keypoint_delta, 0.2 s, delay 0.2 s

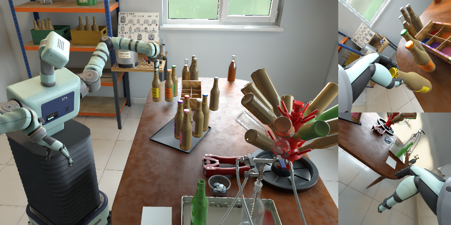R -418 681 839, 0 100 0, 97 0 -26, 81, tips 13 -10 103, 18 89 104, 3 90 105. L -86 664 1725, -1 100 -1, -6 -1 -100, 18, tips 13 -22 104, 21 -52 105, 5 -53 105. Base. Camera 899, 0 49 87, 100 0 0

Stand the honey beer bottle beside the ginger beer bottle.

R500500500500500500500500500 L514499560506500517495499487t502479494i498511496m500510495 B500500500
